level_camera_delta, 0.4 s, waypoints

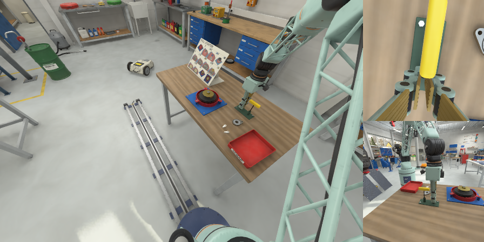R 469 654 672, 0 100 0, -85 0 -52, 7. Base. Camera 697, 0 78 62, 100 0 0

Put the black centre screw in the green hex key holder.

R500500500500500500515 B500500500
